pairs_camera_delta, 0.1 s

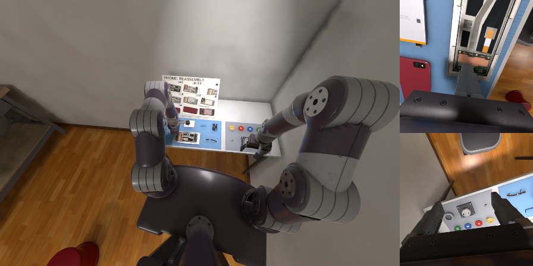R 271 92 693, 0 49 87, -97 -22 13, 94. L -166 4 980, 0 50 87, -9 87 -49, 0. Base. Camera 894, 0 -49 -87

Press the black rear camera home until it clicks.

R: position x=+0 y=+0 z=+0 | L: position x=+5 y=+1 z=+1 grip=+1 | base forward=+0 left=+0 turn_left=+0.0
